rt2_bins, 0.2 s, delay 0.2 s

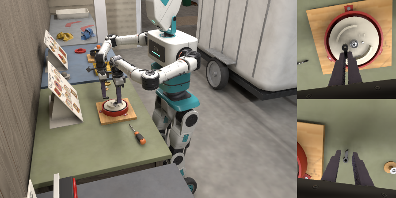R 443 -205 901, 0 1 -100, -20 -98 -1, 30. L 415 18 953, 0 1 -100, -18 -98 -1, 7. Base. Camera 886 1314 1745, -40 -77 -50, -89 46 0

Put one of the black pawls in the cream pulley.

0 128 128 128 128 128 128 196 128 128 128 128 128 128 255 128 128 128
